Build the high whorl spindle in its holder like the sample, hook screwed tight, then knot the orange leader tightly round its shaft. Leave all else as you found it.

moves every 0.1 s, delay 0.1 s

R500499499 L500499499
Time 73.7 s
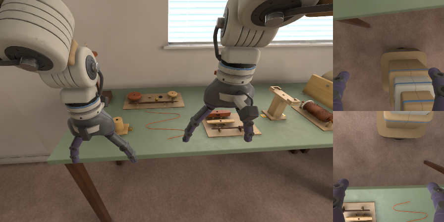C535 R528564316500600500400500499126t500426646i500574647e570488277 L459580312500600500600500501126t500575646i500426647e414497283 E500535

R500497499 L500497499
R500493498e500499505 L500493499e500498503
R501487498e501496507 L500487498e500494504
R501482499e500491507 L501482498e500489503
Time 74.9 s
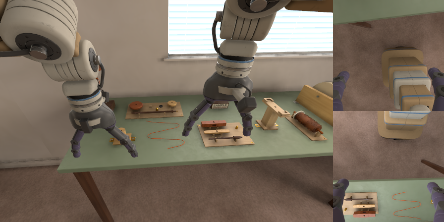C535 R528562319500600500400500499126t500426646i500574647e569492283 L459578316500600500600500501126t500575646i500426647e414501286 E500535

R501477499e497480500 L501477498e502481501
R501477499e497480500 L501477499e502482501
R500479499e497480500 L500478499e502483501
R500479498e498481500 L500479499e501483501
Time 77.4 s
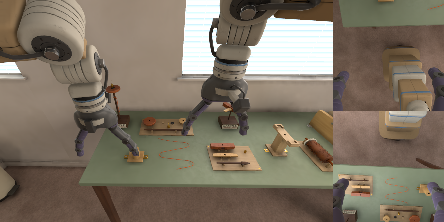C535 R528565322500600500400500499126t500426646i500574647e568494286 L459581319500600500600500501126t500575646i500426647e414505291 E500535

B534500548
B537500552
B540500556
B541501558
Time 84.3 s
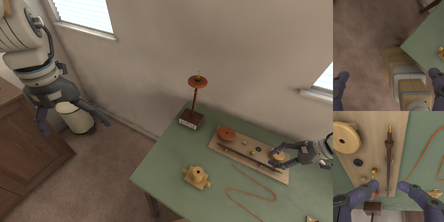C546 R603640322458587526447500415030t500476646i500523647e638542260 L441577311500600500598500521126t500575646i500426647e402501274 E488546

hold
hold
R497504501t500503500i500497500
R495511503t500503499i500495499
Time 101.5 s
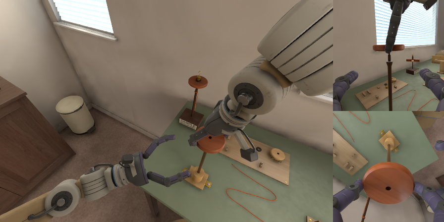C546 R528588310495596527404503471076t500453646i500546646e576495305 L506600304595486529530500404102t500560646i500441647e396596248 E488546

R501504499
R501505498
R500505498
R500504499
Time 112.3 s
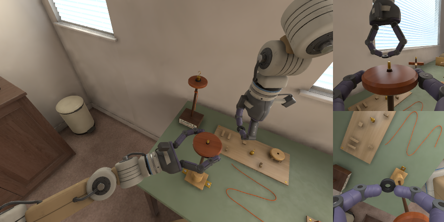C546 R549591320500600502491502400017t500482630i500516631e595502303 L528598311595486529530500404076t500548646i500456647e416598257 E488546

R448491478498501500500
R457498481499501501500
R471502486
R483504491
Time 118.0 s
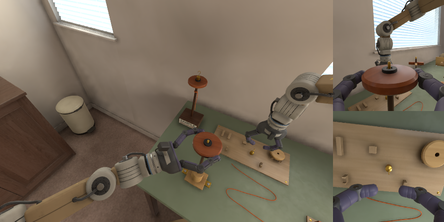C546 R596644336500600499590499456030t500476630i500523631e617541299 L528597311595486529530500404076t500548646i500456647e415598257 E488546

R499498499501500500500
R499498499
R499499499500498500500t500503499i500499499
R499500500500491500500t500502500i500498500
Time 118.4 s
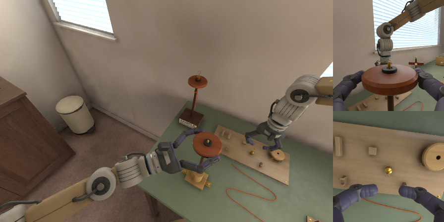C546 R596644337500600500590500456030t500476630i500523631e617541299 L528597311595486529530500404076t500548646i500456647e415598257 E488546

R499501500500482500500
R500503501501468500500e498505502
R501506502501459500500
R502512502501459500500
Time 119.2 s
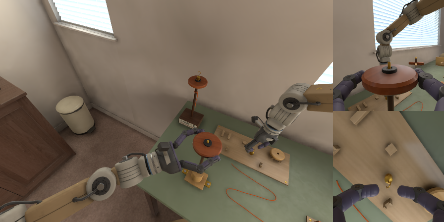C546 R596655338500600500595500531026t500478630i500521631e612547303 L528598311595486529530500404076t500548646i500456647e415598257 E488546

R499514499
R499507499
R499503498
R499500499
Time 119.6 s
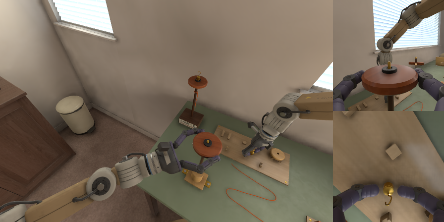C546 R596662338500600500595500533026t500478630i500521631e611550303 L528598311595486529530500404076t500548646i500456647e415598257 E488546

Rt500504500i500495500
hold
Rt500504500i500495500
Rt500503500i500495500
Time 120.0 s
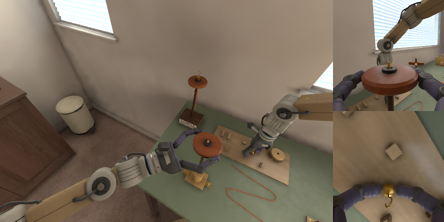C546 R596662338500600500595500533019t500482630i500517631e611550304 L528598311595486529530500404076t500548646i500456647e415598257 E488546

Rt500503500i500495500
Rt500503500i500495500
Rt500500499i500499499
Rt500503497i500493496
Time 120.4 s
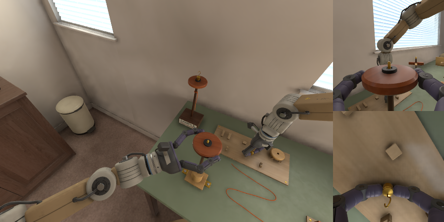C546 R596662338500600500595500533013t500484631i500513631e611550303 L528598311595486529530500404076t500548646i500456647e415598257 E488546

Rt500507495i500488492
Rt500509495i500486492
hold
Rt500509496i500486493
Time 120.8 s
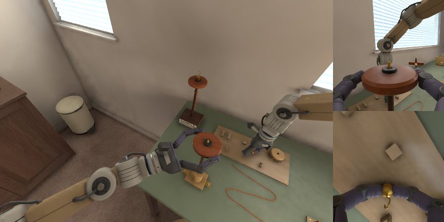C546 R596662338500600500595500533010t500485629i500511630e611550303 L528598311595486529530500404076t500548646i500456647e415598257 E488546

hold
Rt500509495i500486492
hold
hold
R500495499
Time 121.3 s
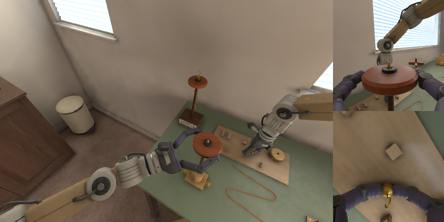C546 R596662338500600500595500533010t500485630i500511630e611550303 L528598311595486529530500404076t500548646i500456647e415598257 E488546

R499489499
R497481498500498500500
R494472496500495500500
R487461494500489500500
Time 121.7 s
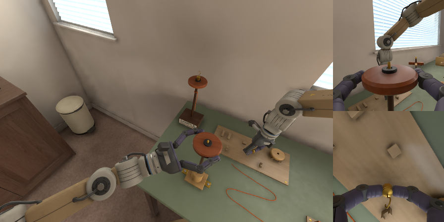C546 R595655338500600501593500536010t500485630i500511630e614546302 L528598311595486529530500404076t500548646i500456647e415598257 E488546

R480453492499484500500
R476450490499482499500
R472450488499480499500
R468450486499479500500e496473502
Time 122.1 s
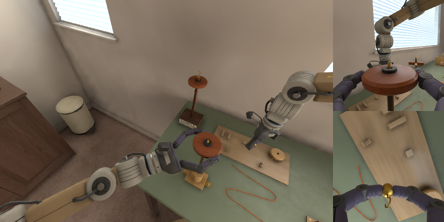C546 R585634334500600501581499559010t500485630i500511630e616535300 L528598311595486529530500404076t500548646i500456647e415598257 E488546

R466453485499479500500
R464454485499479500500
R462454485499479499500
R462454485499479499500e480468508
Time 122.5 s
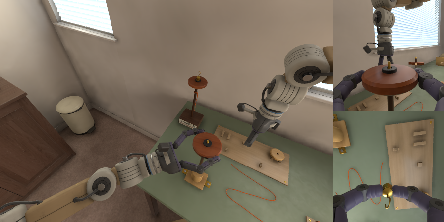C546 R571615328500600501559499581010t500485630i500511630e612525302 L528598311595486529529500404076t500548646i500456647e415599257 E488546

R462454484499479500500e474463506
R462455483498479500500e475462503
R460457483499479500500e470461501
R456465482499478500500e465465502
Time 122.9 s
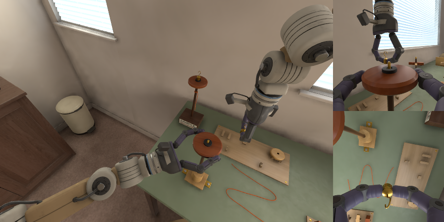C546 R555596322500600501531499595010t500485630i500511630e602508303 L528598311595486529530500404076t500548646i500456647e416598257 E488546

R452474480499479500500
R450484479499480500500
R453493481499483500500
R463499485499488501500
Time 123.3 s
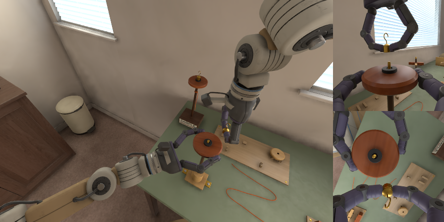C546 R535589314501600501502499600010t500485630i500511630e585499306 L528597311595486529530500404076t500548646i500456647e416598257 E488546

R475503489499493501500
R486504493
R493503496
hold
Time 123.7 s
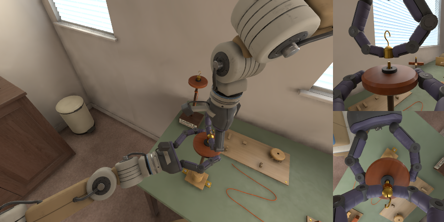C546 R528591311501600500496500600010t500485630i500511630e578500308 L528597311595486529530500404076t500548646i500456647e416598257 E488546

hold
hold
R500499499
R500501499
R500503499
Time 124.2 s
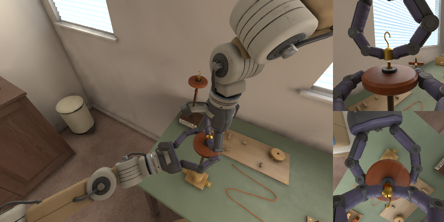C546 R528591311500600500496500600010t500485630i500511630e578500308 L528597311595486529530500404076t500548646i500456647e416598257 E488546

R500504499
R500503499
R500503499
hold
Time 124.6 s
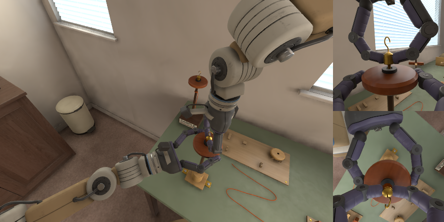C546 R528593311500600500496500600010t500485630i500511630e577501309 L528597311595486529530500404076t500548646i500456647e416598257 E488546

R500500498 Li500537491
hold
hold
R500499499500522500500e500500500
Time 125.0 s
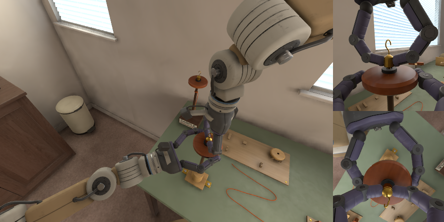C546 R528593311500600500496500600010t500485630i500511630e577502309 L528597311595486529530500404076t500548646i500456647e416598257 E488546

R500499499500544500500
R500499499500552500500
R500499499500554500500
R500499498500553500500e500502502
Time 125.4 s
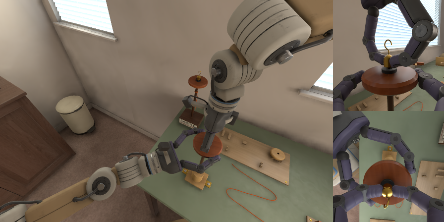C546 R528593311500600500562500578010t500485630i500511630e578503310 L528597311595486529530500404076t500548646i500456647e416598257 E488546

R500499498500554500500
R500499498500553500500
R500499498500554500500
R499499498500554500500e500502501
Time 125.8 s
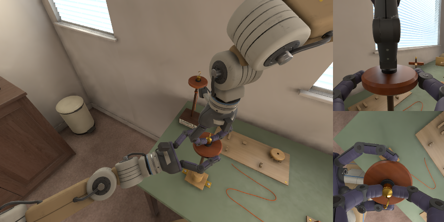C546 R528594311500600500599500510010t500485630i500511630e578504310 L528598311595486529530500404076t500548646i500456647e416598257 E488546

R499499499500554500500
R499499499500554500500
R499499498500553500500
R499499498500553500500e500497499
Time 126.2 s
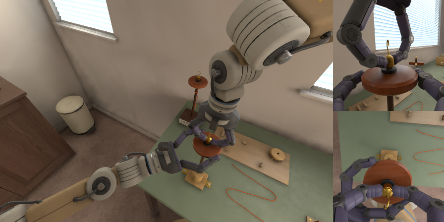C546 R528594311501600500576499435010t500485630i500511630e578505311 L528598311595486529530500404076t500548646i500456647e416598257 E488546

R499499499500553500500e500493497
R499499499500554500500
R499499499500553500500
R500499499500554500500e500502501
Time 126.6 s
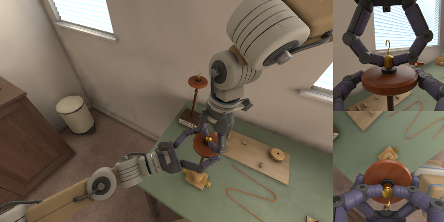C546 R528594311500600499508499400010t500485630i500511630e578505311 L528598312595486529530500404076t500548646i500456647e416598257 E488546

R500499499500554500500
R499499499500553500500
R499499499500554499500
R500499499500553499500e498496498
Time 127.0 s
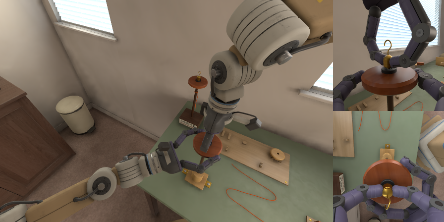C546 R528594311500600499434500425010t500485629i500512630e578506311 L528598311595486529530500404076t500548646i500456647e416598257 E488546

R500499499500553500500t500508496i500485491e499493496
R500499499501553500500
R500499499500553500500
R500499499500553500500e500502501
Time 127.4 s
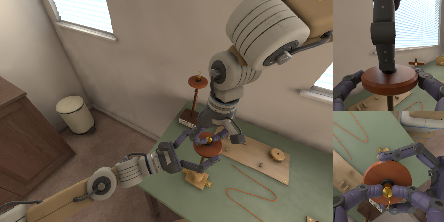C546 R528594311500600500400500494010t500485629i500511630e578505311 L528598311595486529530500404076t500548646i500456647e416598257 E488546

R500499499500554500500
R500499499500553500500
R500499499500551500500t500506497i500488493
R500499499500538500500t500502499i500496498
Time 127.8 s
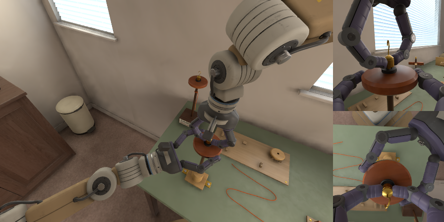C546 R528594311500600500419500559010t500485629i500511630e578505311 L528598311595486529529500404076t500548646i500456647e416598257 E488546

R500499499500523500500t500499500i500501500e500500500
R500499499500511500500t500497500i500503500
Rt500495500i500505500
hold
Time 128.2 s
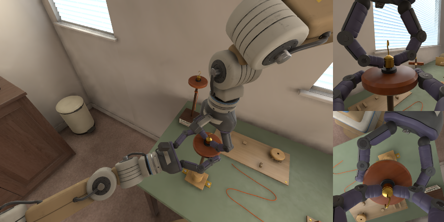C546 R528594311500600500442500581016t500482630i500514630e578506311 L528598311595486529530500404076t500548646i500456647e416598257 E488546

Rt500499500i500504500
R500499499500496500500
R499499498500477500500
R499499498500457500500
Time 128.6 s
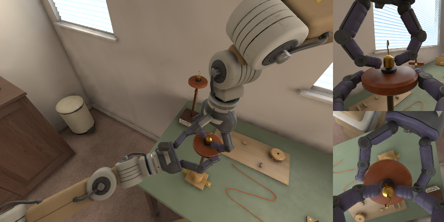C546 R528594311500600499436500577021t500481630i500518630e578506311 L528598311595486529530500404076t500548646i500456647e416598257 E488546

R499498498500447500500e498495498
R500498499500446500500
R500498498500445501500
R500499498500445501500
